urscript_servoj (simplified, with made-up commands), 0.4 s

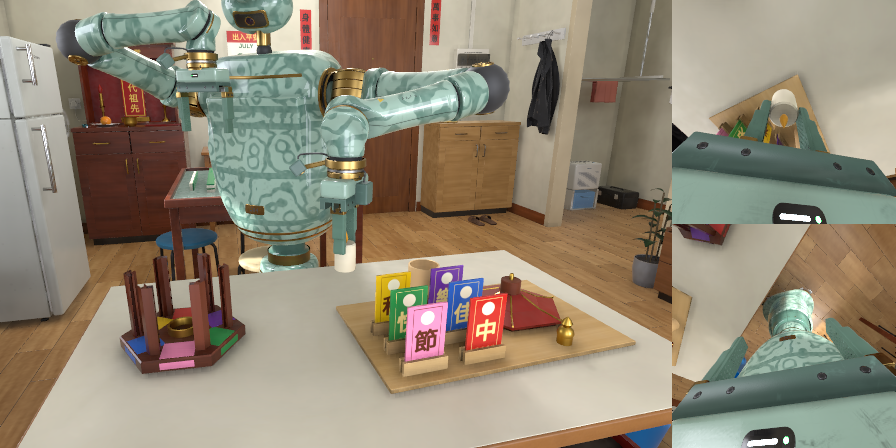R joints 119 15 -78 123 -101 114 -107, 284 -17 336, 0 0 -100, 0 -100 0, 110. L joints 116 80 -119 125 114 -94 -13, 375 364 147, 1 -1 -100, -100 -7 -1, 37. Torso joints 303. Base. Camera 1059 694 403, -86 -43 -28, -45 89 0
right: servoj([2.0826, 0.2643, -1.3650, 2.1436, -1.7680, 1.9852, -1.8675])
right: rq_move(0)
left: servoj([2.0270, 1.3983, -2.0690, 2.1885, 1.9928, -1.6394, -0.2239])
left: rq_move(170)
set_torso([0.303])
set_base([0.000, 0.000, 0.0000])

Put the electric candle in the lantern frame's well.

left: servoj([2.0992, 1.0905, -2.0027, 2.0282, 2.2054, -1.6888, 0.1178])
left: rq_move(181)
set_base([0.000, 0.000, -0.0005])
